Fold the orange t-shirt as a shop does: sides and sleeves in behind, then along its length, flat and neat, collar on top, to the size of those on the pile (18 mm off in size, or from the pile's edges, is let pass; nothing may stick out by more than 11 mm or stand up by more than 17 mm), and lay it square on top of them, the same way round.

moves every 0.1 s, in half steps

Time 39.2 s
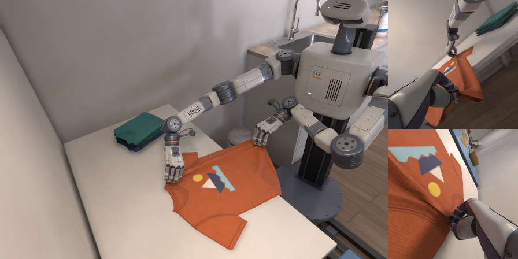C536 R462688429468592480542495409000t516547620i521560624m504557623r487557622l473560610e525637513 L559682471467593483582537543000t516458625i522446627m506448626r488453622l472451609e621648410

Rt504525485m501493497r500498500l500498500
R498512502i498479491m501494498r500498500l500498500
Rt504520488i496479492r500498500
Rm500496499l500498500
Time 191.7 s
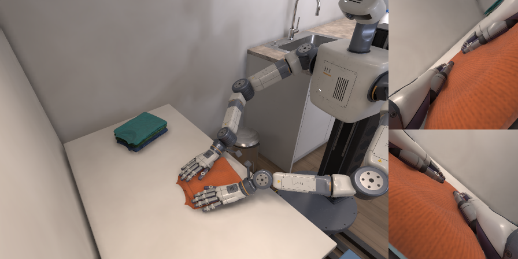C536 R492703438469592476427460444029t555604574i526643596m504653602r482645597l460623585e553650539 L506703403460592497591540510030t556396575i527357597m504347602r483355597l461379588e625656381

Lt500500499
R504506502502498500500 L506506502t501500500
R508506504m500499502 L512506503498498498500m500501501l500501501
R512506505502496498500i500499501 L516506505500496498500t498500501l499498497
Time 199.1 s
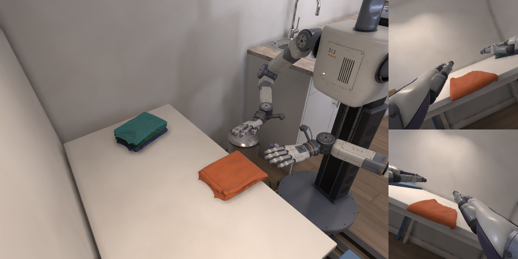C536 R549683469468569435438433459028t555604575i526640601m504653602r482644597l460623585e597652590 L569683437428569498563567540030t557396574i526357597m504346601r483355597l461380589e681663391

Lt522541526i497520518m500518515r501509509l501499499
Lt506570542i495529522m500534521r502517514l504504504
Lt467588543i496527518m500535517r504529519l507507507
Lt443578526i498518510m500529509r504529516l509513511
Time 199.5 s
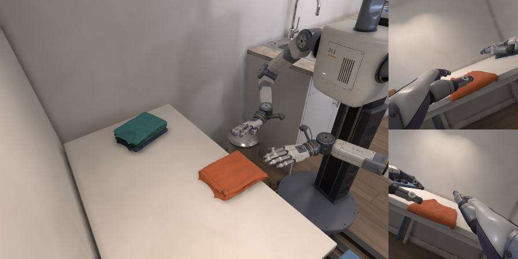C536 R549683469468569435438433459028t555604575i526640601m504653602r482644597l460623585e597652590 L569683437428569498563567540066t567462616i522384620m504378622r485373612l465386595e681663391

Li499510505
Lt476524498l504507505
Lr500503501
Rt502499500 Lt493504499l501501501
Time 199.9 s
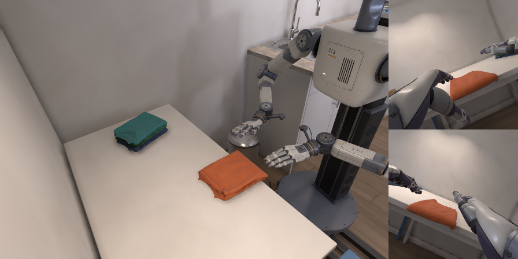C536 R549683469468569435438433459028t555604575i526640601m504653602r482644597l460623585e597652590 L569683437428569498563567540096t521511624i521396625m504393625r488392622l471396602e681663391

Rt516486508i499496504m500496505r500499502
Rt523458526i497483515m500483515r502492509l501498503
Rt506429542i496473520m500469520r503480517l505492508
Rt466411542i496473516m500465516r504473519l508488512
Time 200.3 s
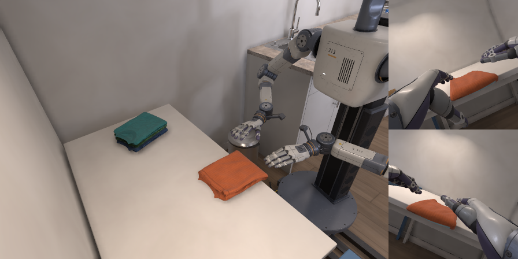C536 R549683469468569435438433459048t577567599i523623616m504636616r484636606l462620589e597652590 L569683437428569498563567540096t515512623i521396625m504393625r487393622l472396602e681663391

Rt445423525m500471509r503473515l509488511
Rt454453508i499493503m500483504r502481508l506491507
Rt475477498
Rl502496503
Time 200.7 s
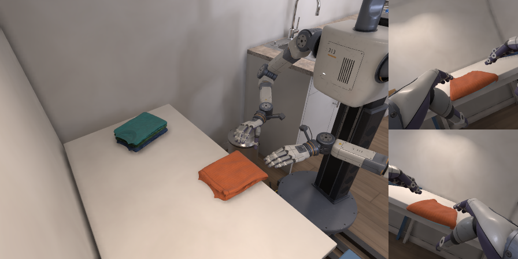C536 R549683469468569435438433459096t522492624i521605624m504607625r487608621l470607600e597652590 L569683437428569498563567540096t515512623i521396625m504393625r487393622l472396602e681663391

R498500496498500502500t493499499i500498501m500496500r500496500l502495504 L496502500498500502500t500497501i500501500m500503500r500503500l500502501
R493506488494500506500t495501500m500497500l502496503 L486506501496500506500
R489512480492500510500t497504501i500496501m500495500r500495500l501496502 L478510499494500510500t500495501i500503500m500505500r500505500l500503501
R487514477493500512500t499506501m500499500 L472514497493500512500t500495501i500498499m499500500l500502501
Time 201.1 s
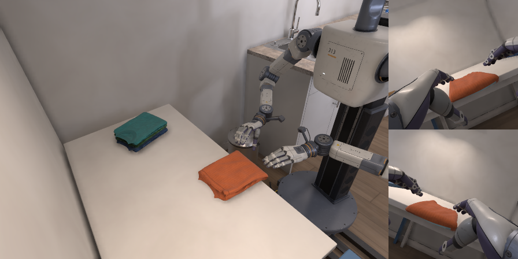C536 R548684467465566433441429462096t515491624i521603625m504603625r487603621l472602604e601656587 L567684437425566496560570538095t515509624i521401626m504397625r488397622l472398604e679663392

R483514477493502514500t500510502i500496501m500499500r500495500l500496502e520530465 L472516495491500514500t500491502i500499500m500501500r500505500l500503502
R477518481489502519500t500505500i500495500m500495500r500495500l499498501e502520466 L471518489489500519500t500495500i500498499m500505500r500505500
R473520481485500523500t500503500m500489500r500495500l499496502e477510469 L473520485487500523500i500506499m500512500r500505500l500505503
R471520481485498525500t500501499i500497499m500495500r500495500 L473520481485500525500t500499499i500507499r500505500l500503501
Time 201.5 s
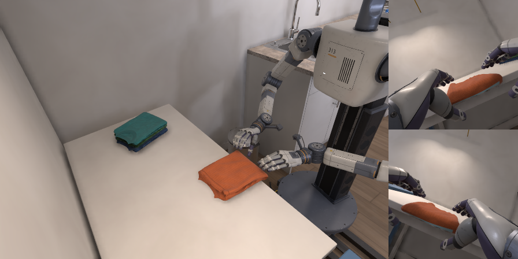C536 R543687463457555429450420468083t515499625i521597626m504597625r487597621l472595607e601660580 L561687435417556491551580532083t515501625i521403626m504403625r488403622l472402606e676665395

R473516481485498525500t500503500i500496500m500495500r500495500l500495502 L473516483485500525500t500497500i500508499m500505500r500505500l500508503
R475512483485500523500i500495500m500495500r500495500 L473512485485500523500t500496500i500503500m500505500r500505500l500504502
R479508485487500519500t500504500i500494500m500495500r500495500l500495501 L477510487487500519500t500495500i500504500m500505500r500505500l501507502
R479506487489500517500m500495500r500495500 L479506487489500517500i500504500m500505500r500505500
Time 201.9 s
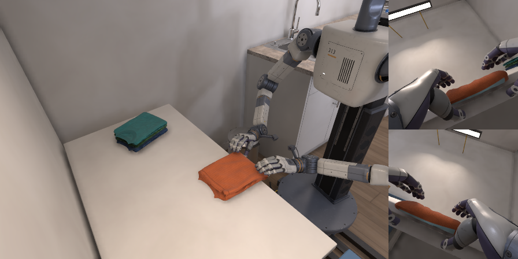C536 R538689459450540423464410476074t515502625i521591625m504590625r487591621l472589609e594661573 L555689432410541486537590523072t515498625i521411626m504411625r488409622l472409608e670666396

R483504489491500514500t500509500i500495500m500495500r500495500l500496500 L483504489493500512500t500495500m500505500r500505500l500506501
R490502492494500510500t500503500i500495500m500495500r500495500l500497500 L490502492494500510500i500504500m500505500r500505500
R496498496496500506500t500503500i500495500m500495500r500495500 L494500496496500508500t500496500i500504500r500505500
Rt500502500i500496500 Lt500496500
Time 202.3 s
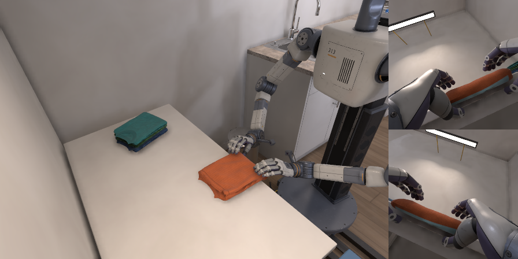C536 R535689457447532422471406481062t515507625i521585625m504584625r487585621l472585609e591662569 L553689430407532485529594519061t515493625i521416626m504417625r488415622l472414609e667666397

Lt500496500
R500500502500500500500t500503500i500496500m500497500r500497500l500498500 Li500502500m500502500r500503500l500503500
Rt500503500 Ll500502500
Rt500503500 Lt500497500l500502500
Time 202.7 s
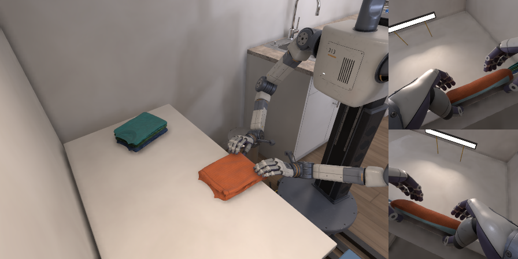C536 R535689457447532421472406482055t515511625i521581625m504581626r487581621l472583609e591662569 L552689430406532485529594519056t515489625i521419626m504418625r488419622l472417609e666666397

R500500500t500500499 Lt500490499i500505499m500503499
Rt500505500i500496500m500497500 Lt500499500i500501500m500501500
Rt500501500i500499500m500499500 Lt499500500
Rt500508500i500496500m500497500r500497500l500497500 Lt500501500i501501500m500502500r500503500l500503500
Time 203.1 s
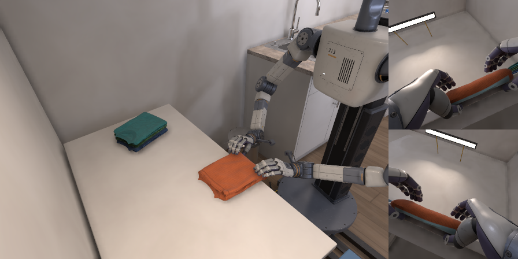C536 R535689457447532421471406481049t516514625i521578625m504579626r487581621l472583609e591662569 L552689430406532485529594519050t515485624i520421625m504420625r488419622l472417609e666666397

Rt500501500i500499500m500499500 L500498500t500495500m500501500r500507500l500507500
Rt500508499i500496499m500497499 Lt500498500i500502500m500502500r500502500l500501500
R500498500t499499500i500501500m499500500 Lt500495500i500503500m500502500r500505500l500504500
Rt499501500i500499500m500497500r500497500l500497500 Lt500499500m500503500r500501500l501501500
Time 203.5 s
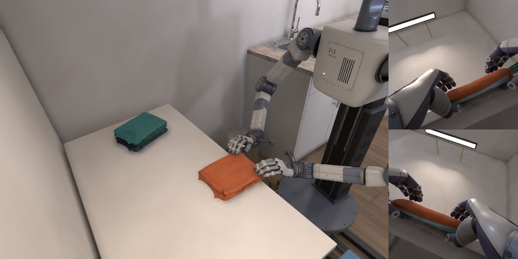C536 R535689457447532421471406481042t515519624i521575625m504577625r487578621l472580609e591662569 L552689430406532485529594519045t515482624i521423625m504422625r488424622l472421610e667666397

Rt500502500i500499500m500499500r500493500l500493500 Lt500497500i500501500m500501500r500504500l501504500
Rt500502500i500498500m500498500r500498500l500498500 L500498500i500502500m500502500r500502500l500501500
R500498500t500503500r500495500l500496500 Lt500497500m500501500r500503500l500504500
Ri500499500m500498500r500498500 L502498500t500498500m500502500r500502500l500501500
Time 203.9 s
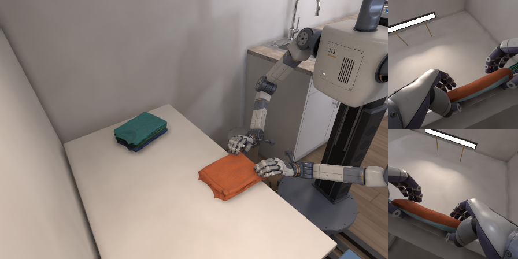C536 R535689457447532421471406481040t515520624i521575625m504575625r487573622l472575609e591662569 L552689430406532485529594519039t515480624i521426625m504424625r488427622l472425610e667666397

Rt500504500i500496500m500495500r500497500 Lt500497500i500504500m500505500r500502500l500503500
R502498502t500504500r500496500l500496500 L502498502t500496500i500504500r500504500l500504500
Rt500504500i500496500m500495500 Lt500496500i500504500m500505500
R502498502t500504500i500496500m500495500r500495500l500495500 L502498502t500496500i500504500m500505500r500505500l500505500
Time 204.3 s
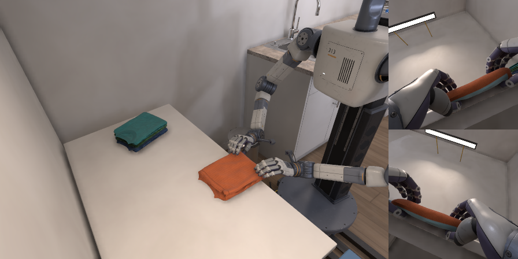C536 R535688458447532421471406481031t515524624i521571625m504570625r487568622l472571609e591661569 L553688430407532485529594519031t515476624i521430625m504429625r488431622l472429610e667666397

Rt500504500i500496500m500495500 Lt500496500i500504500m500505500
R502498500t500504500i500496500m500495500r500496500l501495500 L502498502t500495500i500504500m500505500r500505500l500505500
R502498500t500505500i500496500m500496500r500497500 Lt499495500i500504500m500505500
R502500502t500505500i500496500m500495500r500495500l500495500 L502498502t499495500i500504500m500505500r500505500l500506500
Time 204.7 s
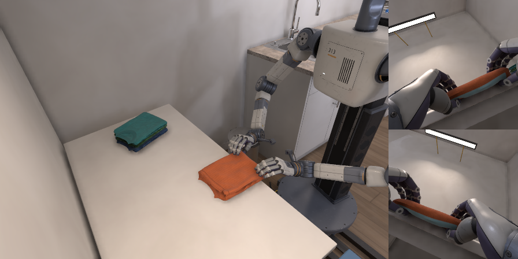C536 R536688458447532421471406481021t515528624i521566625m504564625r487564622l473565609e591661570 L553688430406532485529594519020t515471625i521435625m504436625r488437622l472435610e667666397

R504504502t500505500i500496500m500495500r500495500l500495500 L504502502t500495500i500504500m500505500r500505500l500506500
R504506504t500505500i500496500m500495500r500495500l500495500 L506508502t500495500i500504500m500505500r500505500l500506500
R504506502t499505500i500496500m500495500r500495500l500495500 Lt500495500i500504500m500505500r500505500l500506500
R502502502t499505500i500496500m500494500r500495500l500495500 L500502502t500495500i500505500m500505500r500505500l500506500
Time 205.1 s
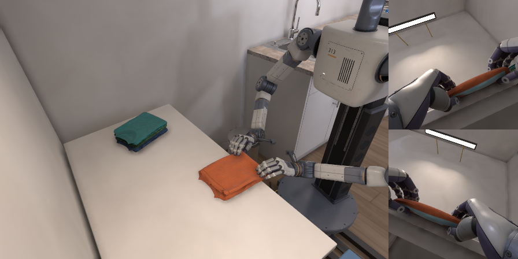C536 R536689458447532421471406482011t515534625i521561625m504559626r487558622l472559609e592662570 L554689431406532485529594519010t515465625i521439625m504441626r488442622l472442610e668666397

Rt500505499i500495500m500494499r500495500l500495500 Lt500494500i500505500m500506500r500506500l501506500
Rt500506499i500495500m500493499r500494500l500495500 Lt500494500i500505500m500506500r500506500l501506500
Rt500506500i500495500m500493499r500494500l500495500 Lt500492499i500506500m500507499r500506499l501505499
Rt500502500i500494500m500493499r500494500l500494500 Lt500496498i500507499m500508498r500507499
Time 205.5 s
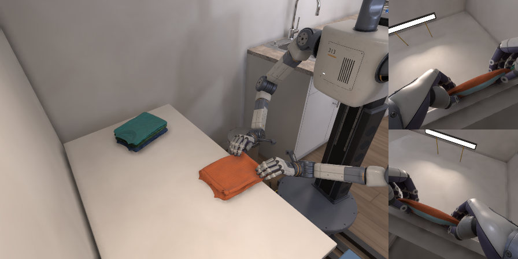C536 R536689458447532421472406482006t515535625i521558626m504555627r487552622l472553609e592661570 L554689431406532485529594519006t515464626i521442627m504444627r487447623l473449610e668666397

Rt500502499i500493499m500497498r500495499 Lt500496498i500509499m500504498
Ri500491499 Li500509498
Ri500492498 L500502500i499508498r501503499
Rt500507499i500495499m501497499 Lt501488497i499505498m500505498r501504498
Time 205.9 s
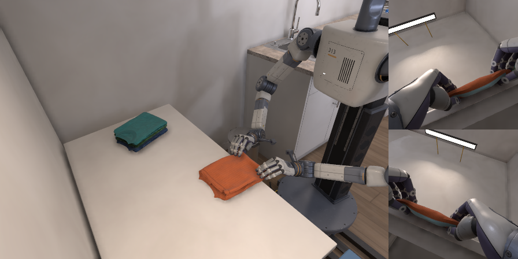C536 R536689458447531421472406482006t515532626i521553626m503554626r486550623l472549609e592661570 L554688431406532485529594519006t515467626i522447626m504446627r487449623l473451609e667666397

Rt501514496i499495497m501495498r501497499 Lt501481494i498508496m501507497
Rt502521493i499491496m501494497 Lt502475491i499511495m501508496r501505498
Rt502524491i499488495m500492496 Lm501508496
Rt502523492r502495498
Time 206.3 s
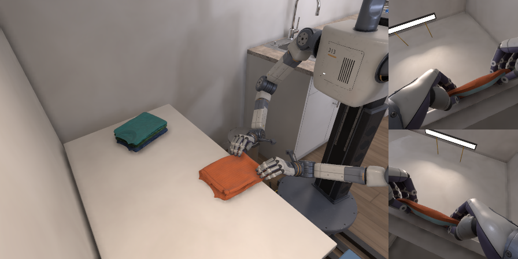C536 R536689458447531421472406482004t515535625i522554626m504554626r487551623l472549609e592661570 L554688431406532484529594519003t515465625i522446626m504446627r487450623l473451609e667666397

Lt502478492
hold
Rm501492497
hold
R500498500502500498500 L502500500502500496500
R500494500504500496500 L502494500504500494500
R502486502506500490500 L502486502506500492500
